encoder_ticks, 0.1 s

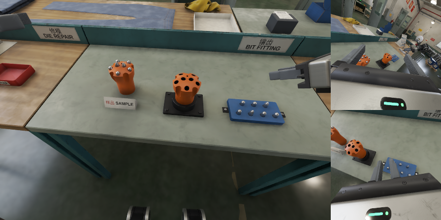R joints -5 88 11 136 -107 53 25, 421 -268 212, 66 29 -69, 43 -90 2, 20. L joints 15 36 34 116 -73 82 -17, 411 293 329, 57 -82 -7, -78 -56 27, 110. Torso joints 405. Base. Camera 115 3 450, 61 2 -79, 4 -100 0
1991,3044,2168,3593,828,2650,2335,20,2214,2463,2439,3371,1218,2983,1852,110,405,0,0,2048

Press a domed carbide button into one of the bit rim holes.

1839,3214,2235,3580,806,2547,2494,20,2216,2463,2438,3370,1217,2984,1853,110,404,0,0,2048
